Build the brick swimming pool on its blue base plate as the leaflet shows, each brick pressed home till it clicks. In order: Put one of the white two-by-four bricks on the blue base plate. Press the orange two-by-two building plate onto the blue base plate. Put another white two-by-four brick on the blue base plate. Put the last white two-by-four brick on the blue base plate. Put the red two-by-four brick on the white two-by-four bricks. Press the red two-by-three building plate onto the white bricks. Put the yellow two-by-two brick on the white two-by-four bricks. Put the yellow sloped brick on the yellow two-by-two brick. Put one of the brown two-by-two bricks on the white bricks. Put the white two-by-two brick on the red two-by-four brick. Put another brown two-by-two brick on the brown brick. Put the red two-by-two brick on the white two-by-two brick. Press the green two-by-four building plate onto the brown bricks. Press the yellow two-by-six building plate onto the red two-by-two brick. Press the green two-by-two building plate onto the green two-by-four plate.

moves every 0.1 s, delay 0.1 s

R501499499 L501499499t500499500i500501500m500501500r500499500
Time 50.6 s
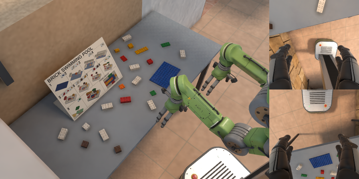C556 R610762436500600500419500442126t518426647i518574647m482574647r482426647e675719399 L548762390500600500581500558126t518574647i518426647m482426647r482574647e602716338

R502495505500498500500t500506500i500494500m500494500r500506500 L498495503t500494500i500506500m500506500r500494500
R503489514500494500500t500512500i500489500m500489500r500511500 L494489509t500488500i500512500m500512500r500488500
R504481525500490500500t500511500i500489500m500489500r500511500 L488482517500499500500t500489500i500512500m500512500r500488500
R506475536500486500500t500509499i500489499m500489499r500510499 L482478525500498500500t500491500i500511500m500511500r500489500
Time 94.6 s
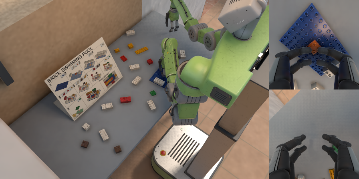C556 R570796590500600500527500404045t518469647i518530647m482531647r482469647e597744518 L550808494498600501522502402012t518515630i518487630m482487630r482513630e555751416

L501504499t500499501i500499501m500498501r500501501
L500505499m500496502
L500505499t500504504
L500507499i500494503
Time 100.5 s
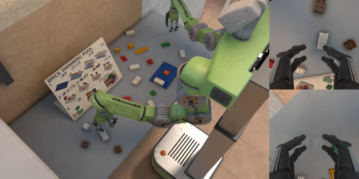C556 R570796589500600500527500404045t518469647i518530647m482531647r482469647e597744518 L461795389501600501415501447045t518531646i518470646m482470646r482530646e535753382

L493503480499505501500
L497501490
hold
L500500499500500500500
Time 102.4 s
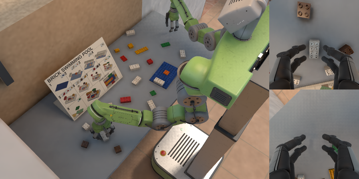C556 R570796589500600500527500404045t518469647i518530647m482531647r482469647e597744518 L459804385500600500413500451045t518531646i518470646m482470646r482530646e534758381

L501508500
L501503500
hold
L501500499
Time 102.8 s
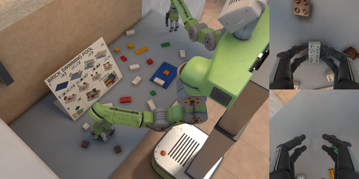C556 R570796589500600500527500404045t518469647i518530647m482531647r482469647e597744518 L459807385500600500413500451045t518531646i518470646m482470646r482530646e535759381

Lt500498500i500503500m500502500r500498500
Lt500492500i500508500m500507500r500492500
Lt500494500i500505500m500505500r500495500
Lt500496499i500507499m500507499r500493499
Lt500499500i500501500m500501500r500499500
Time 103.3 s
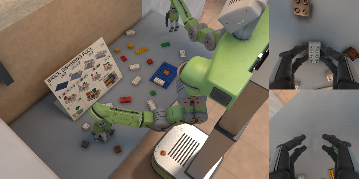C556 R570796589500600500527500404045t518469647i518530647m482531647r482469647e597744518 L459807384500600500413500451033t518525646i518476646m482475646r482524646e535759381

Lt500496500i500504500m500504500r500496500
Li500504501m500503501
Lt500496501r500496501
Lt500497499i500504499m500504499r500496499
Lt500492497i500513495m500512496r500488496
Lt500486494i500521491m500520492r500480492
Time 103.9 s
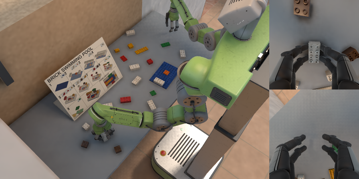C556 R570796589500600500527500404045t518469647i518530647m482531647r482469647e597744518 L459807384500600500413500451028t518522647i518478647m482477647r482522647e535759381

Lt500485494i500521491m500520492r500480492
Lt500486495i500520492
hold
hold
R510494495500501500500 L500494499
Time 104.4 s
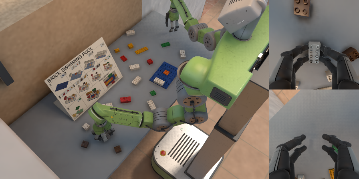C556 R570796589500600500527500404045t518469647i518530647m482531647r482469647e597744518 L459807384500600500413500451026t518521646i518479646m482479646r482521646e535759381

R520489490500502500500 L500487499
R533490484500504500500 L501481499
R543493480500505500500 L501477503
R543498480499505500500 L502480522500499500500
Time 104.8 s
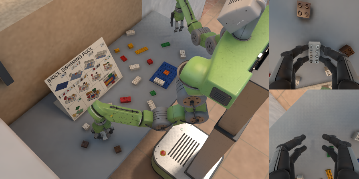C556 R583793583500600501522501402045t518469647i518530647m482531647r482469647e604750511 L459800385500600500413500451026t518521646i518479646m482479646r482521646e534756382

R536503483499504500500 L505485543500497500500
R526506488499503499500 L510490554500496500500
R517506492 L516494557500495499500
R509504496 L521498556501495499500e506496512
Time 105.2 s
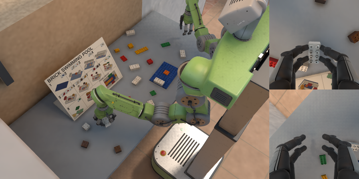C556 R594794578500600500518500402045t518469647i518530647m482531647r482469647e610755506 L464795407500600499416499446026t518521646i518479646m482479646r482521646e536752387

L524499555501495500500e507499511
L526500554501495500500e506499512
L527500553501495500500
L528500552501495499500
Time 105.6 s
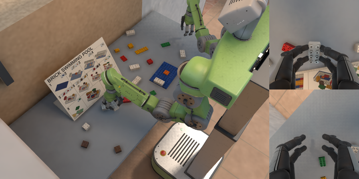C556 R595795578500600500518500402045t518469647i518530647m482531647r482469647e610755505 L475795431499600499420499440026t518521646i518479646m482479646r482521646e539751392

L530501552501495499500
L532501551501495500500
L534501549502495500500
L537501547502495499500
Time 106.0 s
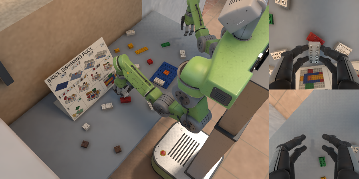C556 R595795578500600500518500402045t518469647i518530647m482531647r482469647e610755505 L489796454499600499425499434026t518521646i518479646m482479646r482521646e540749398

L539501546501495499500
L541501544501495500500
L542501542501495500500
L544502540501495499500
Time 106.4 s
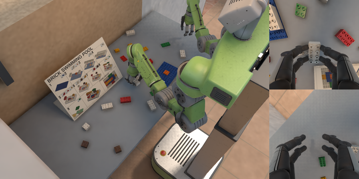C556 R595795578500600500518500402045t518469647i518530647m482531647r482469647e610755505 L507796474499600499430499428026t518521646i518479646m482479646r482521646e543746406

L546502538501495499500e508497522
L548502537501495499500e510498522
L549501535502495500500e511496523
L549502534501496500500e513494523
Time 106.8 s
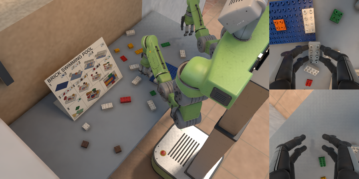C556 R595795578500600500518500402045t518469647i518530647m482531647r482469647e610755505 L528797490499600499436499423026t518521646i518479646m482479646r482521646e547744416

Re500496500 L550503532501496499500e513496525
L552504530501495499500e515495524
L551506528501495499500
L546508521501496499500
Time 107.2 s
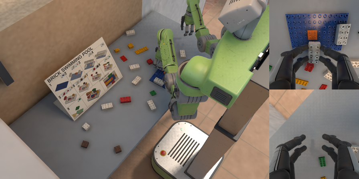C556 R595795578500600500518500402045t518469647i518530647m482531647r482469647e610755505 L550800504500600498441499419026t518521646i518479646m482479646r482521646e554741427

L539507514502497500500
L529507507502498500500
L518506501
L509503499
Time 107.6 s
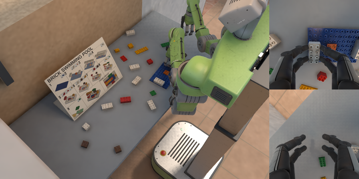C556 R595795578500600500518500402045t518469647i518530647m482531647r482469647e610755505 L564803508499600500444499417026t518521646i518479646m482479646r482521646e559741431

hold
hold
hold
hold
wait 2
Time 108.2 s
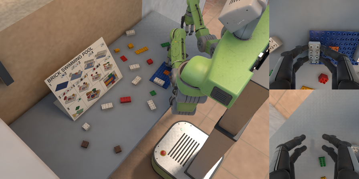C556 R595795578500600500518500402045t518469647i518530647m482531647r482469647e610755505 L564803508500600500444500417026t518521646i518479646m482479646r482521646e560741430

L499498498
hold
L500499499
hold
Lt500483493i500524490m500523491r500476490
L500502499500499500500t500477490i500532484m500531485r500468484
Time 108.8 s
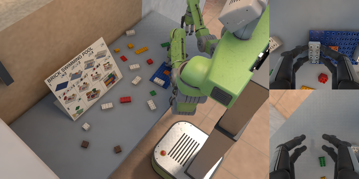C556 R595795578500600500518500402045t518469647i518530647m482531647r482469647e610755505 L564803508500600500444500417026t518521646i518479646m482479646r482521646e560741430

L501505499t500476489i500533483m500533484r500467483
L500504499i500534483
hold
hold
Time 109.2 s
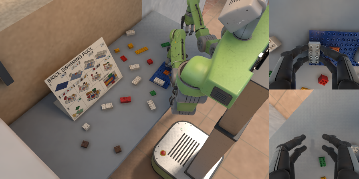C556 R595795578500600500518500402045t518469647i518530647m482531647r482469647e610755505 L564805508500600500445500417025t518521646i518479646m482479645r482520645e560741431

Lt500476489i500535482m500534483r500466483
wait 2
L501500499
L501501498
L500503498
L500506498
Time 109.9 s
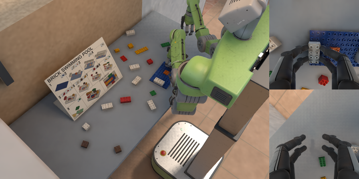C556 R595795578500600500518500402045t518469647i518530647m482531647r482469647e610755505 L564805508500600500445500417025t518521646i518479646m482479645r482520645e560742431

L500509498
R500499499 L500513498
L500515497t500475488i500535481m500535482r500465482
L500513497t500474488i500536481m500536482r500464481
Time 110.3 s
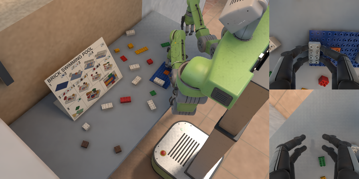C556 R595795577500600500518500402045t518469647i518530647m482531647r482469647e610754505 L564806508500600501444500417025t518521645i518480645m482479645r482520645e560742431

Lt500473488i500538480m500537481r500462480
Lt500471486i500539478m500539479r500461478
Li500540477m500539478r500460477
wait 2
L500505497
L500499498t500477490i500532485m500531485r500468485
L500498498t500492497i500512496m500512496r500488496
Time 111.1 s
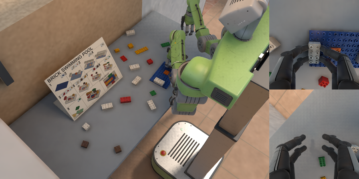C556 R595795578500600500518500402045t518469647i518530647m482531647r482469647e610755505 L564806508500600500444500417025t518521645i518480645m482479645r482520645e560742431

Lt500501500i500501500m500500501r500500501
Lt500501500i500499500m500499500r500501500
Lt500502500i500499500m500499500r500501500
Li500499499m500499499r500501499
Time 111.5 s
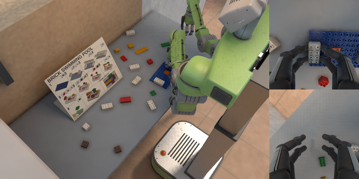C556 R595795578500600500518500402045t518469647i518530647m482531647r482469647e610755505 L564806508500600500445500417030t518523646i518477646m482477646r482523646e560742430

Lt500502499i500499499m500499499r500501499
Lt500501500
Lr500501500
Lt500499500
hold
Lt500501501i500498501m500499501r500502501
Lt500502501i500497501m500498501r500503501
L500498499i500497501m500497501
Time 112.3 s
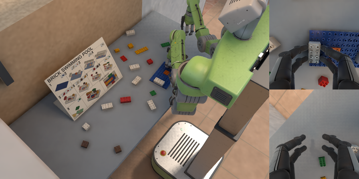C556 R595795578500600500518500402045t518469647i518530647m482531647r482469647e610755505 L564806508500600500445500417034t518525646i518475646m482475645r482525646e560742430

L500493499t500502501m500498501
L500487499i500498501
L500482498
L497479498500502500500t500503499i500497500m500497500r500503500
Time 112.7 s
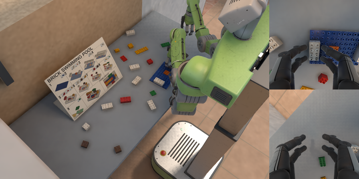C556 R595795578500600500518500402045t518469647i518530647m482531647r482469647e610755505 L564801508500600500445500417038t518527647i518473647m482473646r482527646e560740430

L478479500500507500500t500508500i500492500m500492500r500509500
L457481501500513500500t500513500i500487500m500486500r500514500
L445486501500517499500t500516500i500483500m500483500r500517500
L441490502500519500500
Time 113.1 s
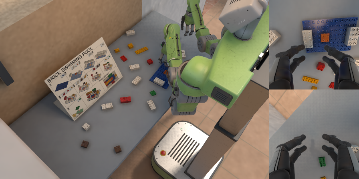C556 R595795578500600500518500402045t518469647i518530647m482531647r482469647e610755505 L548793509501600500431501428062t518540647i518461647m482461647r482539646e553737431

L441494501500519501500
L441497501500519501500
L441500501500519501500
L442503501500518501500
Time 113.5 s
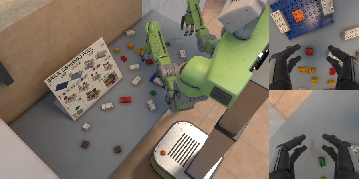C556 R595795578500600500518500402045t518469647i518530647m482531647r482469647e610755505 L522792510501600500413500451076t518546646i518454647m482454646r482546646e542736435

L449506500500516500500
L459508500501513500500
L471508500501509501500e486503506
L482506500501506502500
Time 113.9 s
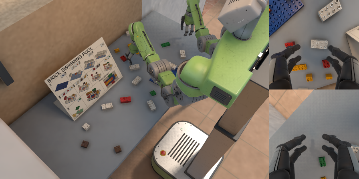C556 R595795578500600500518500402045t518469647i518530647m482531647r482469647e610755505 L503796511501600499405501470076t518546646i518454647m482454646r482546646e532735439

L492503499
hold
L501500498
hold
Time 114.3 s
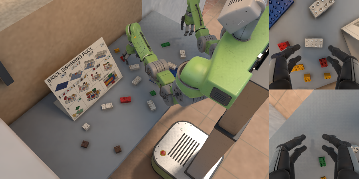C556 R595795578500600500518500402045t518469647i518530647m482531647r482469647e610755505 L501796511500600500404500472076t518546646i518454647m482454646r482546646e531736439

L501501499
L501509499
L500517499
L500520499
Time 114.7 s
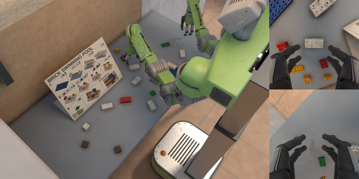C556 R595795578500600500518500402045t518469647i518530647m482531647r482469647e610755505 L501801511500600500404500472076t518546646i518454647m482454646r482546646e531737439

L500519498
L501514498
L501508499
hold
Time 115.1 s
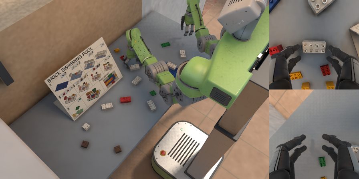C556 R595795578500600500518500402045t518469647i518530647m482531647r482469647e610755505 L501807511500600500404500472076t518546646i518454647m482454646r482546646e531740440

L500500498
Lt500497500i500503500m500503500r500497500
Lt500491500i500508500m500509500r500491500
Lt500488500i500512500m500512500r500488500
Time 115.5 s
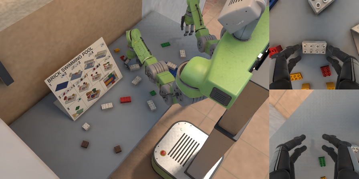C556 R595795578500600500518500402045t518469647i518530647m482531647r482469647e610755505 L501808511500600500404500472070t518543646i518456647m482456646r482543646e531740439

Lt500488500i500512500m500512500r500488500
Li500507500m500512500r500488500
Lt500501500i500499500m500512500r500488500
Lm500512500r500489500
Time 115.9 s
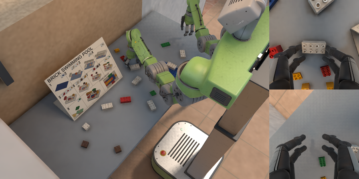C556 R595795578500600500518500402045t518469647i518530647m482531647r482469647e610755505 L501808511500600500404500472060t518537647i518460647m482471647r482529646e531740439

Lt500494499i500509499m500505499r500495499
Lt500486498i500518497m500509497r500490497
Lt500481496i500525495m500514494r500485494
Lr500487495
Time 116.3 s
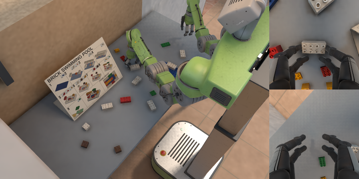C556 R595795578500600500518500402045t518469647i518530647m482531647r482469647e610755505 L501808511500600500404500472058t518535647i518461647m482482644r482517644e531740439

Lt500481496i500528494m500511496r500490496
Lm500505499r500495499
Lr500498500
hold
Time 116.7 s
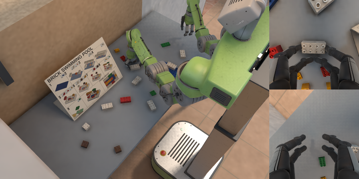C556 R595795578500600500518500402045t518469647i518530647m482531647r482469647e610755505 L501808511500600500404500472058t518535647i518461647m482492641r482508641e531740439

L500498499
L500493499
L500487498
L501481498
L504477496500498499500
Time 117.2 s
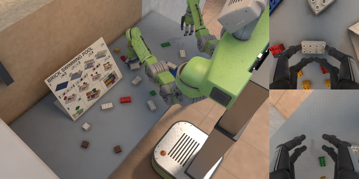C556 R595795578500600500518500402045t518469647i518530647m482531647r482469647e610755505 L501803511500600500404500472058t518535647i518461647m482492641r482508641e532738439

L518477485500488499500
L534480471500477500500
L544488463499471500500
L546496461499469499500e525510464
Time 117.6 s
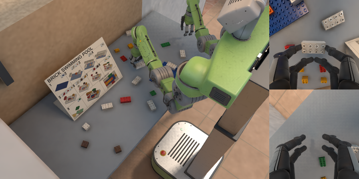C556 R595795578500600500518500402045t518469647i518530647m482531647r482469647e610755505 L514794501499600501416500445057t518535647i518461647m482492641r482508641e540741427

L540504465499472499500e521512467
L533509472499477499500
L523510480498483499500
L515509487498489499500
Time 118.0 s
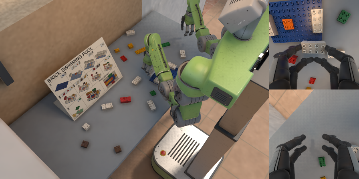C556 R595795577500600500518500402045t518469647i518530647m482531647r482469647e610755505 L528797488499600501440500420057t518535647i518461647m482492641r482508641e548745414

L508505493499495499500
hold
hold
hold
L499502499t500472492i500541487m500512494r500488494
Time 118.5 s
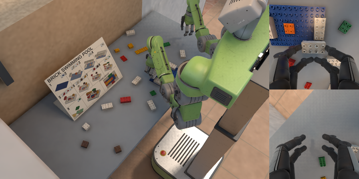C556 R595795578500600500518500402045t518469647i518530647m482531647r482469647e610755505 L530798487500600500444500417057t518535647i518461647m482492641r482508641e548746413

L499504499t501460484i500555475m500525484r500475484
L499505499t501460483i500556473m500525483r500475483
L499505500t500458482i500558472m500525483r500474483
L500505500
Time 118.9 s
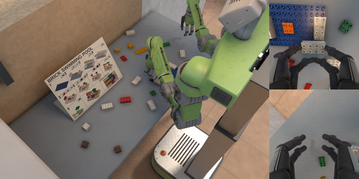C556 R595795578500600500518500402045t518469647i518530647m482531647r482469647e610755505 L530800487500600500444500417056t519533646i518461646m482495639r482505639e548746413

L500505499
L500506498
L500506498
L501505498
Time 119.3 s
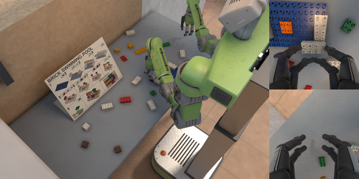C556 R595795578500600500518500402045t518469647i518530647m482531647r482469647e610755505 L530803487500600500444500417056t518533646i518461646m482495639r482505639e548748413

L501503498
L501502498
hold
hold
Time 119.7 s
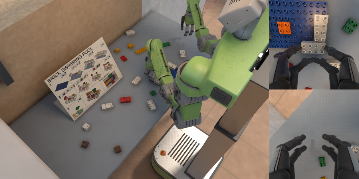C556 R595795578500600500518500402045t518469647i518530647m482531647r482469647e610755505 L530805487500600500444500417056t518533646i518461646m482495639r482505639e548748412

hold
L500500499
L500501499500501500500
L500501499
L500502499
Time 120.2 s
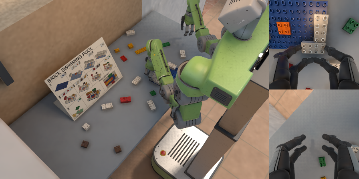C556 R595795578500600500518500402045t518469647i518530647m482531647r482469647e610755505 L530805487500600500443500418056t518533646i518461646m482495639r482505639e548748413

L500506498
L500509498
L501512497
L501515497
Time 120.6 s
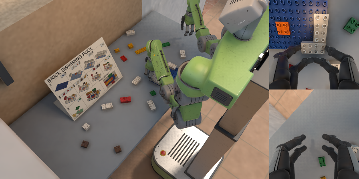C556 R595795577500600500518500402045t518469647i518530647m482531647r482469647e610755505 L530806487500600500443500418056t518533646i518461646m482495639r482505639e548749413

hold
hold
L501512497
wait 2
L501505497
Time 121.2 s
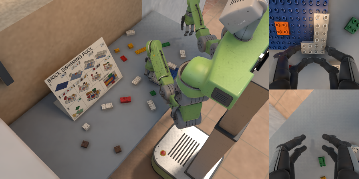C556 R595795577500600500518500402045t518469647i518530647m482531647r482469647e610755505 L530807487501600500443500418056t518533646i518461646m482495639r482505639e548749413

L501499498t500468489i500547484m500519489r500481489
L500499498t500489498i500518498m500507497r500493497
L500499498t500501500i500500501m500500501r500500501
Lt500501500i500499500m500499500r500501500
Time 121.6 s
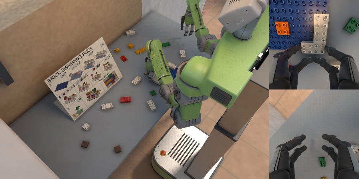C556 R595795578500600500518500402045t518469647i518530647m482531647r482469647e610755505 L530806487501600499443500418059t518534646i518460647m482494640r482506640e548749413

Lt500502500i500499500m500499500r500501500
Lt500502500i500499500m500499499r500501499
Lt500505500i500496500m500492501r500508501
Lt500511500i500490499m500476504r500524504
Li500487499m500469505r500531505
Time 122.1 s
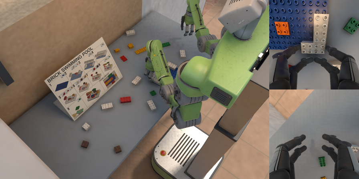C556 R595795578500600500518500402045t518469647i518530647m482531647r482469647e610755505 L530806487500600500443500418066t518539646i518457647m482489641r482511641e548749412

Lt501505500i500492499m500473504r500527504
Lt501499500i500499500m500484502r500517502
Lt500497500i500504500m500492501
Li500505501r500504501
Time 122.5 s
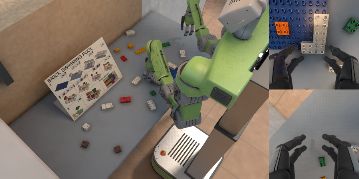C556 R595795578500600500518500402045t518469647i518530647m482531647r482469647e610755505 L530806487500600500443500418082t519545646i518448646m482460646r482540646e548749412

Lt500499500i500505500
Li500505500m500499500
Li500505500
hold
